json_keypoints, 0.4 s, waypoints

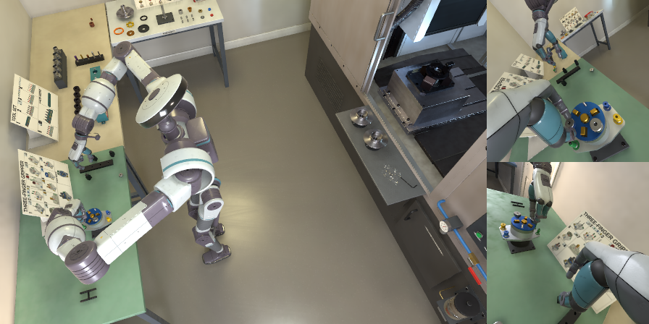R 543 -268 191, -1 0 -100, 83 56 -1, 19, tips 22 30 153, 22 86 155, 9 54 92. L 587 29 155, 2 0 -100, -1 100 0, 9, tips 21 -36 153, 24 -77 154, 9 -54 81. Base. Camera -76 993 1805, -11 -52 -84, -96 28 -5
{"right": {"points": [543.4, -267.9, 311.0, 526.4, -279.1, 191.2, 558.9, -257.3, 190.9], "thumb": [21.8, 30.3, 153.1], "index": [22.4, 85.6, 154.6], "middle": [9.0, 54.2, 92.5]}, "left": {"points": [584.9, 28.8, 275.4, 586.8, 43.5, 155.4, 587.3, 14.8, 155.4], "thumb": [21.2, -36.1, 153.0], "index": [23.9, -76.5, 154.4], "middle": [8.9, -54.1, 81.2]}, "base": [0.0, 0.0, 0.000]}

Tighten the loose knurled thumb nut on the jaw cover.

{"right": {"points": [543.3, -268.0, 310.7, 526.4, -279.3, 190.9, 558.7, -257.5, 190.6], "thumb": [21.7, 30.5, 153.1], "index": [22.3, 85.5, 154.6], "middle": [9.0, 54.3, 92.7]}, "left": {"points": [584.3, 28.0, 273.4, 586.3, 38.3, 153.4, 586.5, 18.3, 153.4], "thumb": [22.1, -43.0, 151.2], "index": [24.5, -72.3, 152.8], "middle": [8.9, -55.1, 78.6]}, "base": [0.0, 0.1, 0.000]}
